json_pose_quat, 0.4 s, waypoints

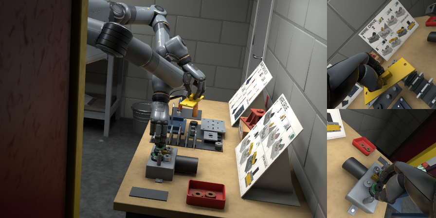R 484 -124 947, 0 1 -100, 27 -96 0, 32, tips 16 22 123, 26 71 125, 6 71 125, -13 40 67. L 506 192 1044, 0 -1 -100, -100 5 0, 7, tips 17 -34 123, 24 -57 125, 6 -57 124, -14 -43 56. Base. Camera 928 -1528 1534, -29 91 -30, 94 33 10
{"right": {"position": [0.484, -0.124, 0.947], "rotation": [0.003, -0.990, -0.138, -0.002], "gripper": 0.032, "thumb": [0.016, 0.022, 0.123], "index": [0.026, 0.071, 0.125], "middle": [0.006, 0.071, 0.125], "ring": [-0.013, 0.040, 0.067]}, "left": {"position": [0.506, 0.192, 1.044], "rotation": [0.001, 0.690, -0.724, 0.003], "gripper": 0.007, "thumb": [0.017, -0.034, 0.123], "index": [0.024, -0.057, 0.125], "middle": [0.006, -0.057, 0.124], "ring": [-0.014, -0.043, 0.056]}, "base": [0.000, 0.000, 0.000]}

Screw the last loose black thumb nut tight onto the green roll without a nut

{"right": {"position": [0.484, -0.124, 0.948], "rotation": [0.002, -0.828, -0.560, 0.000], "gripper": 0.033, "thumb": [0.016, 0.023, 0.123], "index": [0.026, 0.072, 0.124], "middle": [0.006, 0.071, 0.124], "ring": [-0.013, 0.040, 0.066]}, "left": {"position": [0.506, 0.192, 1.045], "gripper": 0.000, "thumb": [0.024, -0.073, 0.103], "index": [0.022, -0.034, 0.114], "middle": [0.006, -0.039, 0.114], "ring": [-0.013, -0.043, 0.056]}}
